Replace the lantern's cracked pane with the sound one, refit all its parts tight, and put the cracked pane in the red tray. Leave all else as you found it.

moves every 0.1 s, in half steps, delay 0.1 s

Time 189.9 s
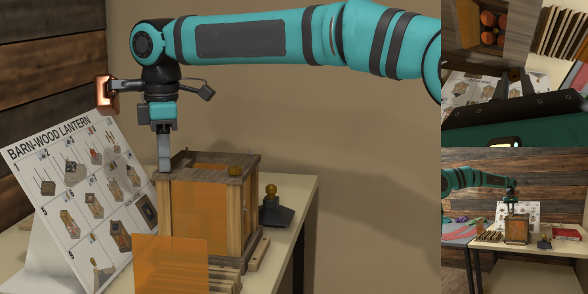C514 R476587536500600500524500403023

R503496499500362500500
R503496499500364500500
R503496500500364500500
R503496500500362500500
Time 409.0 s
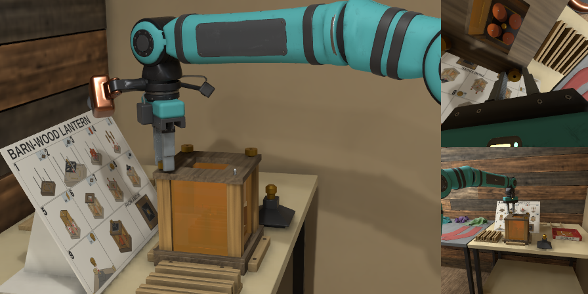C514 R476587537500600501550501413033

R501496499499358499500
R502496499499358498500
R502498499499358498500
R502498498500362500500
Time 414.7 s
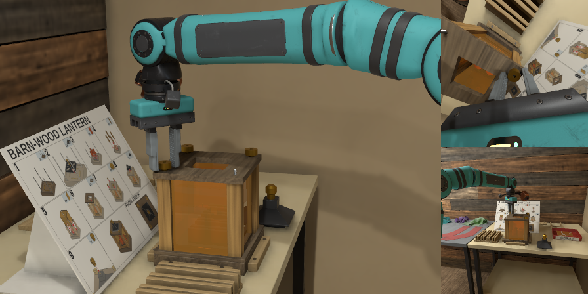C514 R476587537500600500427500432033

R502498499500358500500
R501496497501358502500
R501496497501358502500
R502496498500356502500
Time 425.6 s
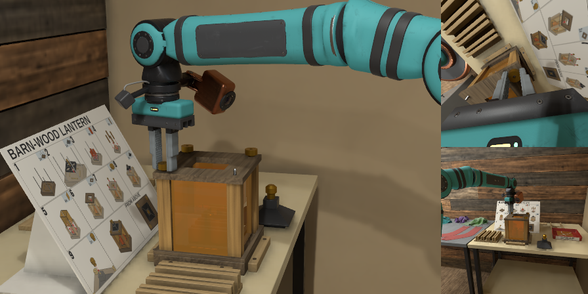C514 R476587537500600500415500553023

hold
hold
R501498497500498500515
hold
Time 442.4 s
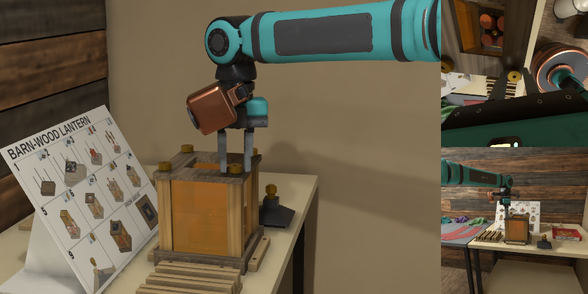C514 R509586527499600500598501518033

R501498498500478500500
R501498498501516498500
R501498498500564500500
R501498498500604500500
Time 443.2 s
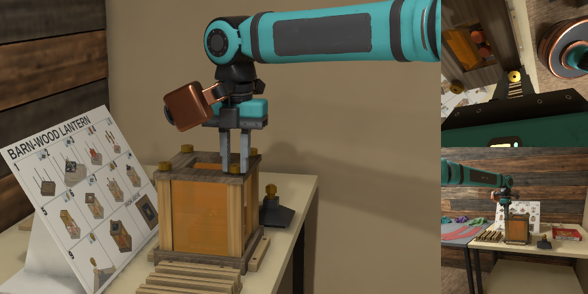C514 R509586527500600500591500459023

R502498499500644500500
R501498499500644500500
R501498498500644500500
R501498498500644500500
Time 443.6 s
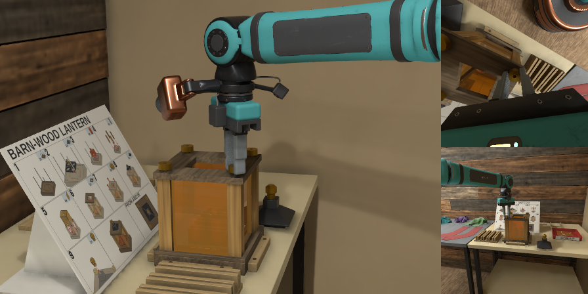C514 R509586527500600500532500405023

R500498498500644500500
R500498498500644500500
R500498500500644500500
R500498500500644500500
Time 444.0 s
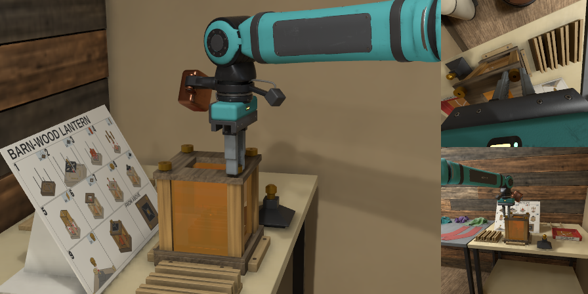C514 R509586527500600500443500418023

R500498500500644500500
R500498500500644500500
R501498498500644500500
R500498500499644502500
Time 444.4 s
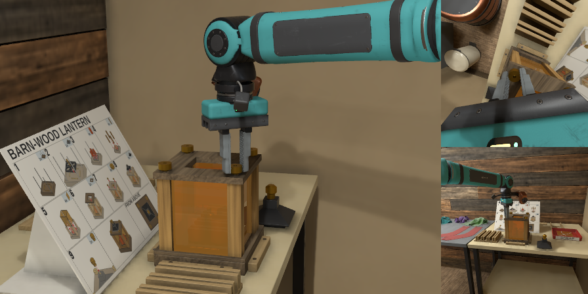C514 R509586527500600500403500477023

R500498500500644502500
R500498500500644500500
R502498499500644500500
R502498499500644500500
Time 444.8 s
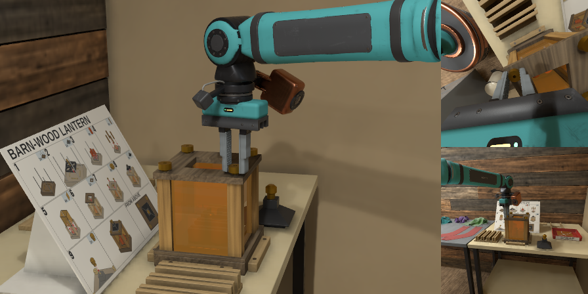C514 R509587527500600500417500556023

R502498499500644500500
R501498498500644500500
R501498498499644502500
R500498498500636502500
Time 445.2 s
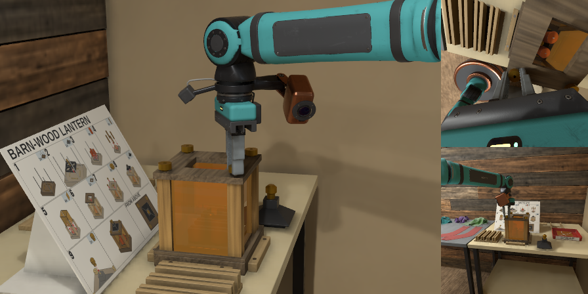C514 R509587527500600500486500599023

R502498500500596502500
R502498500500552500500
hold
hold
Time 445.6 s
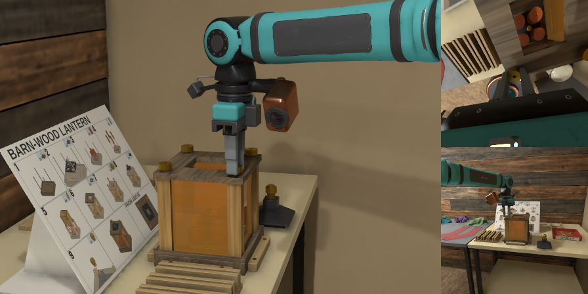C514 R509587527500600500537500593023

hold
hold
R502498499500494500510
R502498499500480500500
R501498497501442502500
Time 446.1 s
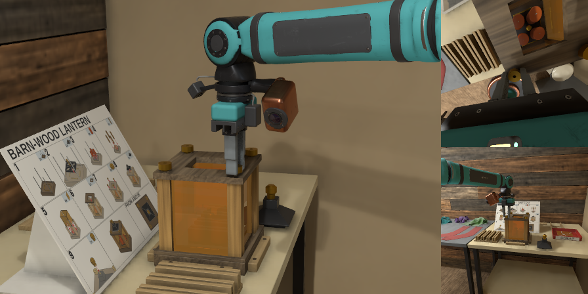C514 R509587528500600500536500593033

R501498497501402502500
R501498498500374500500
R502498498502362500500
R500498498502358500500
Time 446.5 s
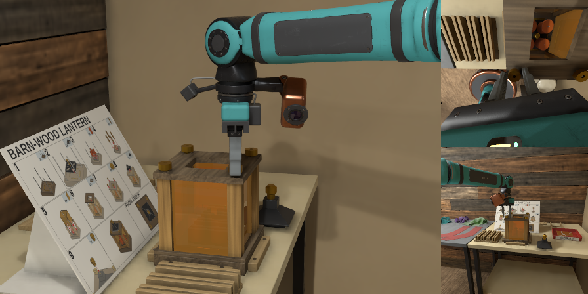C514 R509587527500600500483500599033

R501496498502356501500
R501496498503356499500
R501498498503356500500
R502498499502358499500
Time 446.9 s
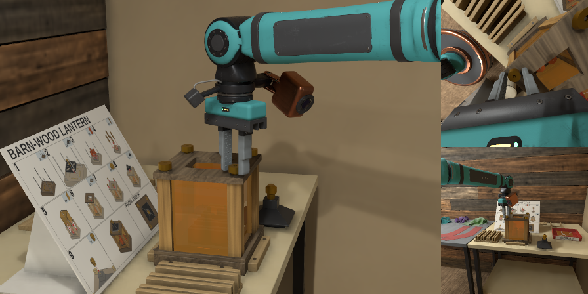C514 R509587527500600500422500563033

R502498499500358500500
R501498498500358500500
R502498498500358502500
R502498498502358502500
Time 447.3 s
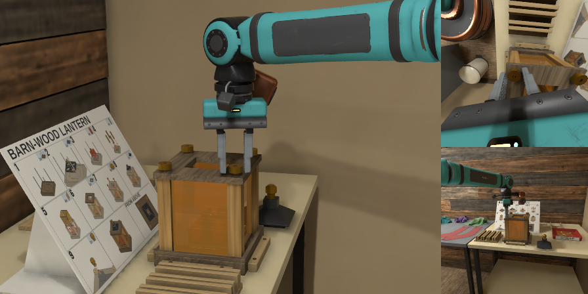C514 R509587528500600500403500476033

R503496499502358501500
R501498498502356501500
R501498499500356500500
R500498497500356500500
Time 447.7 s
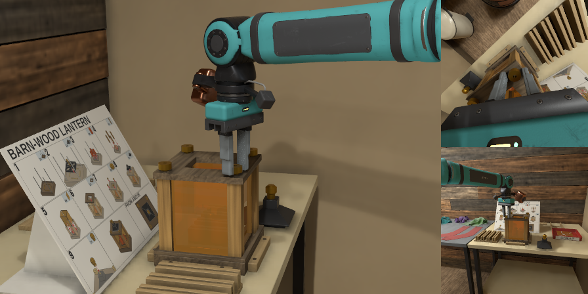C514 R509587528500600500443500418033

R501498497500358500500
R502496498500358502500
R502498498500358502500
R502498498500358500500
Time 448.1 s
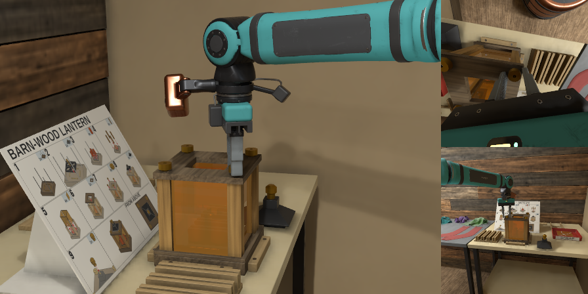C514 R509587527500600500522500402033

R501498498500358500500
R501498498500356500500
R501498499500356500500
R502498499500356500500
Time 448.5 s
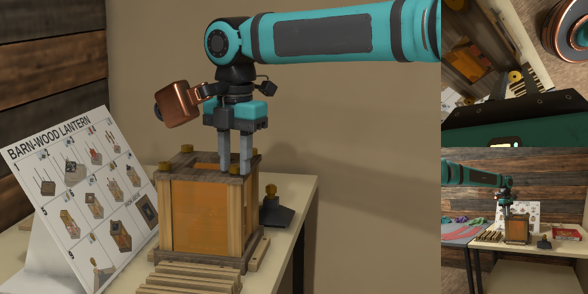C514 R509587527499600500591501459033

R502498499500364500500
R502498498500394500500
R502498498500434498480
R500496498500478498500
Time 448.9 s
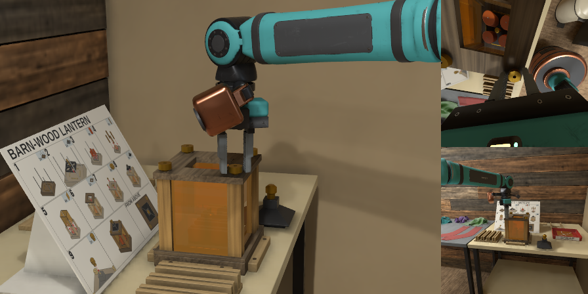C514 R509587528499600500597501525033

R501496498501516498500
R501498498500564500500
R501498498500604500500
R501498498500632500500
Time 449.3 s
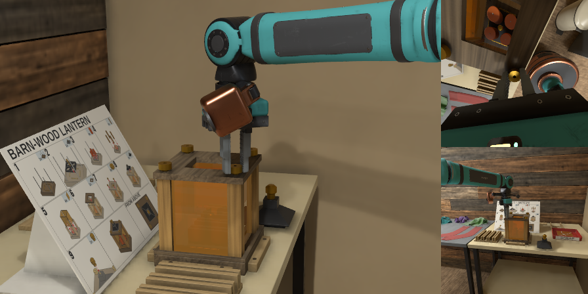C514 R509587527500600500598500518023

R500498498500640500500
R500498498500642500500
R500498500500644500500
R502498499500644500500
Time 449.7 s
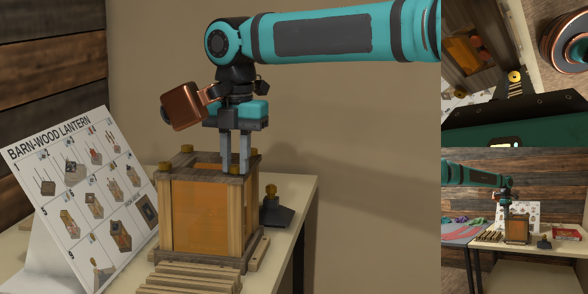C514 R509587527500600500587500450023

R501498499499644501500
R501498498499644502500
R501498498499644502500
R500498498500644500500
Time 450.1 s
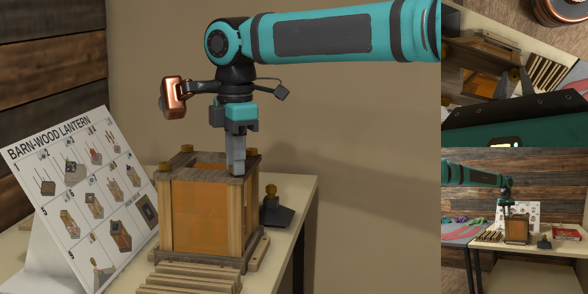C514 R509587527500600500512500401023

R500498498500644500500
R500498498500644500500
R500498500500644500500
R500498500500644500500
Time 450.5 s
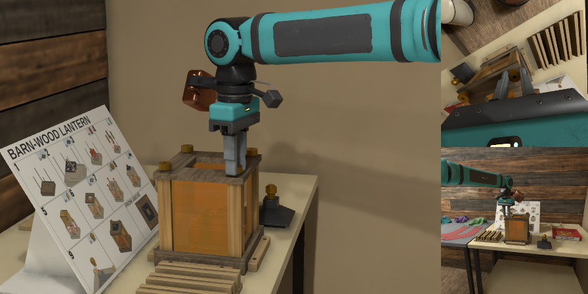C514 R509587527500600500443500418023

R500498500500644500500
R500498500500644500500
R500498500499644502500
R500498500500644502500
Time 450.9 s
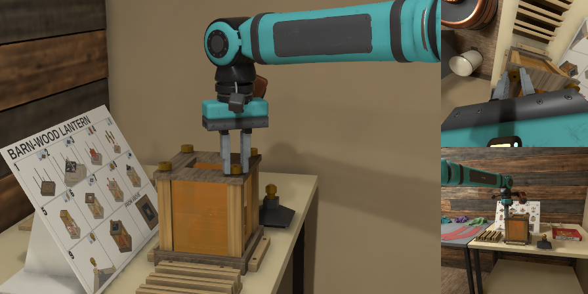C514 R509587527500600500400500497023

R500498500500644500500
R500498500500644500500
R502498499498644501500
R502498499498644501500
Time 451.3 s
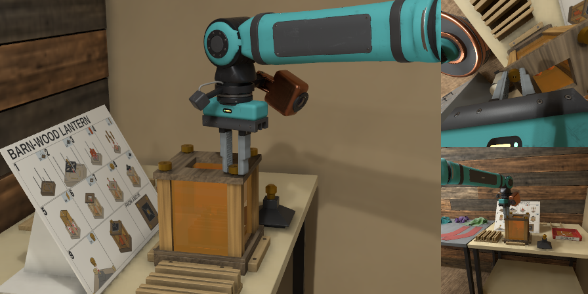C514 R509587527500600500431500572023

R501498498499642502500
R501498498499642502500
R500498498500636502500
R500498498500598502500
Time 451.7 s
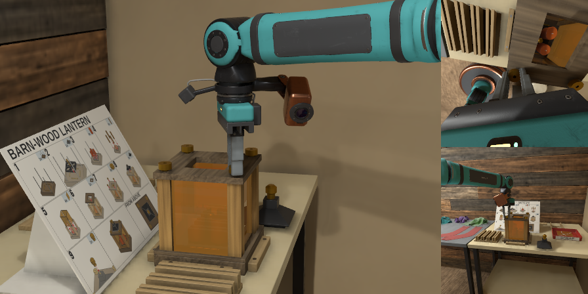C514 R509587527500600500505500600023

R500498500500554502500
hold
hold
hold
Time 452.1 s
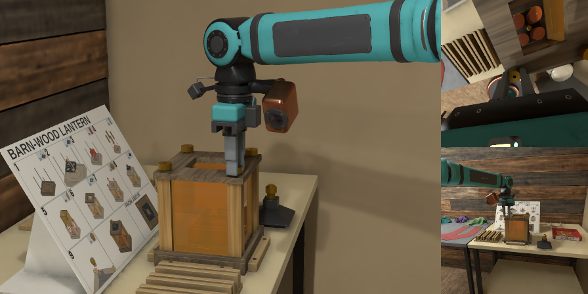C514 R509587527500600500538500593023

hold
R502498499501492502510
R502498499501480502500
R501498497501442502500
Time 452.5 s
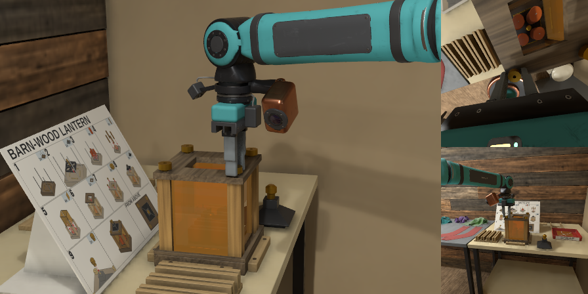C514 R509587528500600500535500594033

R501496497500402500500
R501498498500372500500
R502498498500360500500
R502498498502358500500
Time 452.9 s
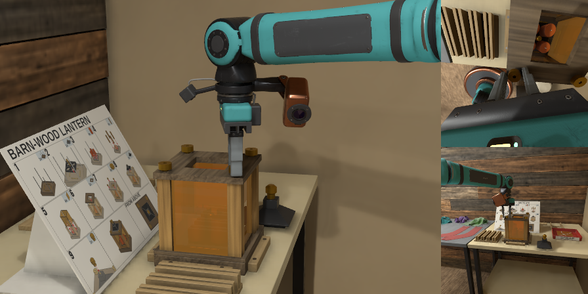C514 R509587527499600500473500596033

R501496498502356501500
R501498498502356501500
R501498498503356500500
R502498499503358500500
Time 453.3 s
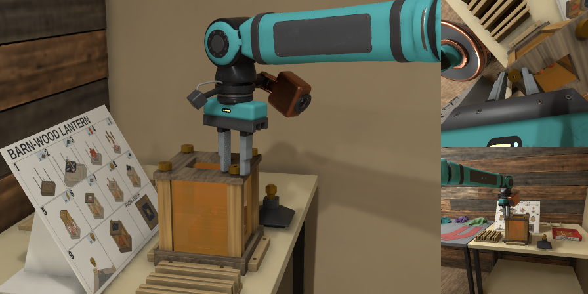C514 R509587527499600499416500554033

R502496499503358501500
R501498498502358499500
R502498498502358500500
R500498498502358500500
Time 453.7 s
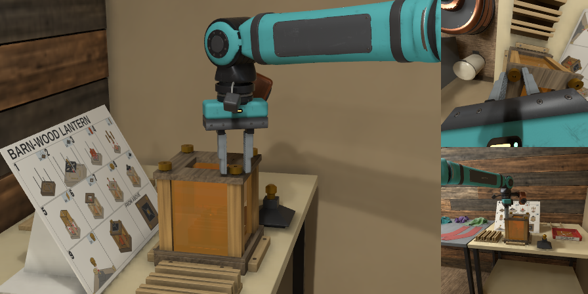C514 R509587527500600500406500466033

R501498498500356500500
R501498498500356500500
R501498499500356500500
R502496499501358502500
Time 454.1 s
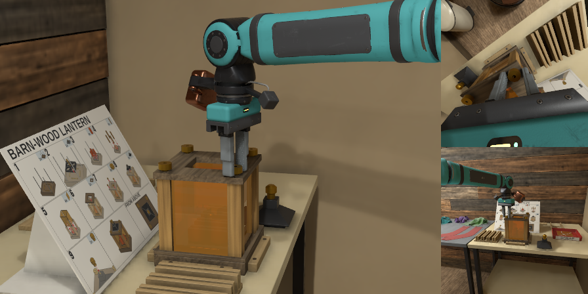C514 R509587527500600500462500408033

R502496499501358502500
R502498498500358500500
R502498498500358500500
R502498498500358500500
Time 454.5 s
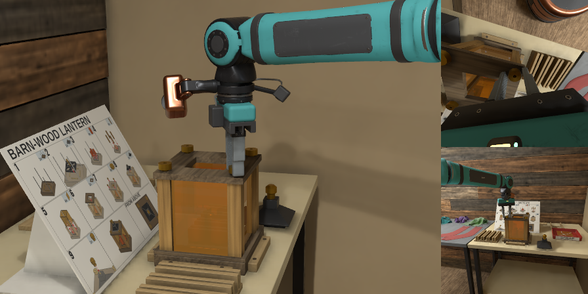C514 R509587527500600500541500409033

R503498499500356500500
R501498498500356500500
R500498497500356500500
R501498497500358500500
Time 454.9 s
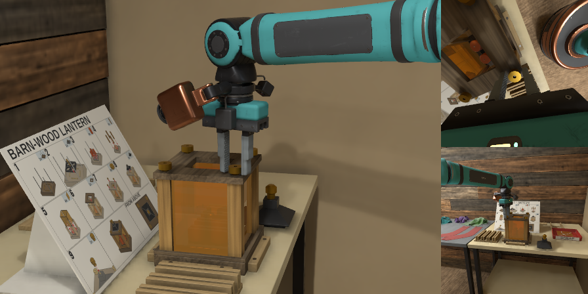C514 R509587528499600500591501459033

R501498497500364500500
R502498500500394500500
R502498498500432500480
R502498499501478498500
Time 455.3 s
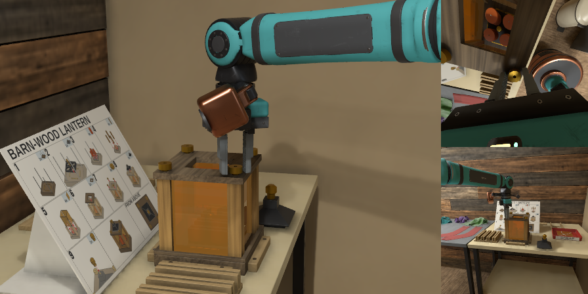C514 R509587528499600500594501533024

R501496498501516498500
R501496498500564500500
R501498498500604500500
R501498498500630500500
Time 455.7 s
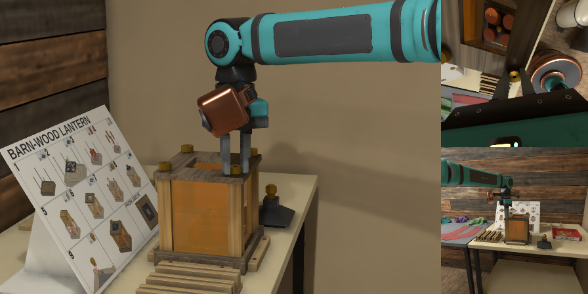C514 R509587528500600500600500509023

R500498498500640500500
R500498498498642500500
R501498497498644501500
R501498497498644501500
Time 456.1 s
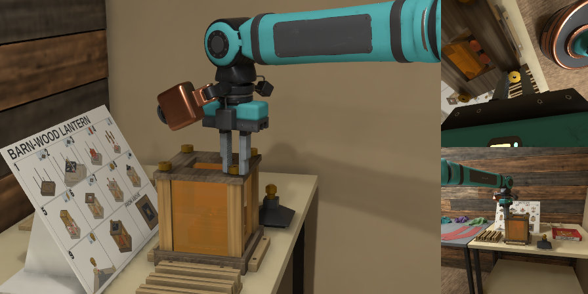C514 R509587527500600500575500434023

R500498497500644500500
R501498498500644500500
R501498498500644500500
R500498498500644500500
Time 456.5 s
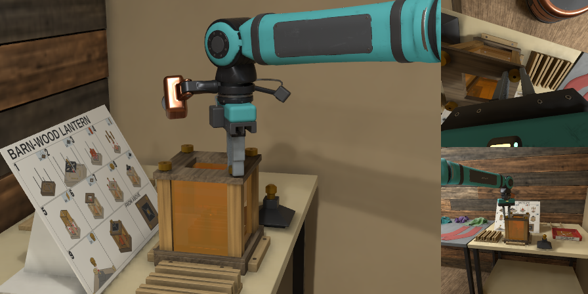C514 R509587527500600500512500401023

R500498498500644500500
R500498498500644500500
R500498500498644501500
R500498500498644501500
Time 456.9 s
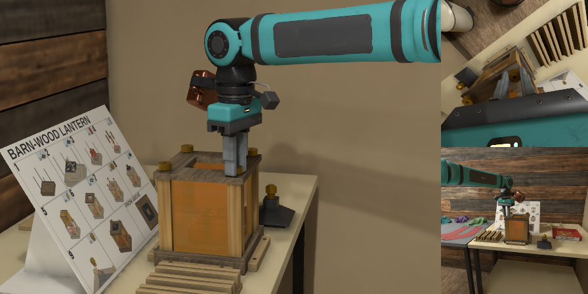C514 R509587527500600500435500424023

R500498500499644501500
R500498500500644500500
R500498500500644500500
R500498500500644500500
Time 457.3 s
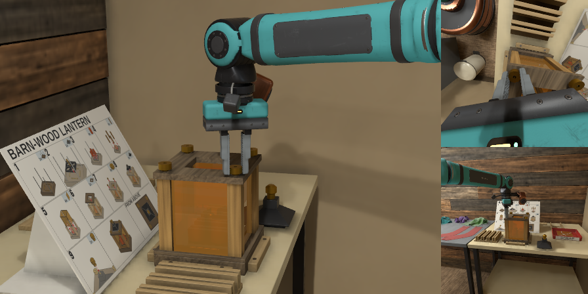C514 R509587527500600500400500497023

R500498500500644500500
R500498500500644500500
R502498499498644501500
R502498499498644501500
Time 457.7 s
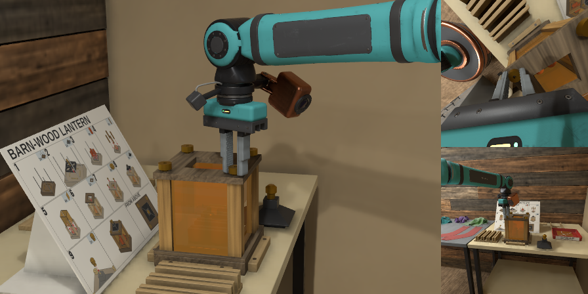C514 R509587527500600500430500572023

R501498498499644502500
R503498499499644502500
R502498499499636502500
R502498500500598502500
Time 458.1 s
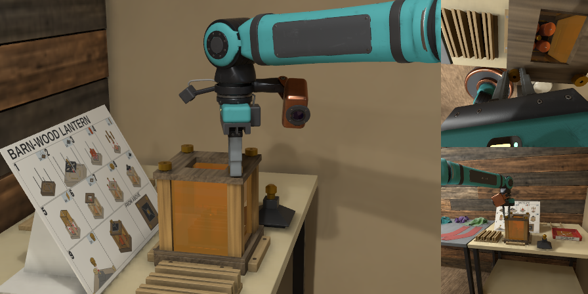C514 R509587527500600500515500599023

hold
hold
hold
hold
